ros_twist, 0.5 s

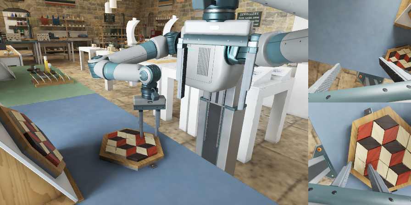R 418 23 40, 0 0 -100, 87 -49 0, 53. L 507 381 315, 0 0 -100, 40 -92 0, 128. Base. Camera 878 663 458, -57 -75 -33, -80 60 2

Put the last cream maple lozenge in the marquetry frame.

right_twist: {linear: {x: 0.005, y: 0.001, z: 0.133}, angular: {x: 0.00, y: 0.00, z: 0.00}}
right_gripper: {position: 0.093}
left_twist: {linear: {x: 0.000, y: 0.000, z: 0.000}, angular: {x: 0.00, y: 0.00, z: 0.00}}
left_gripper: {position: 0.128}
cmd_vel: {linear: {x: 0.000, y: 0.000}, angular: {z: 0.000}}
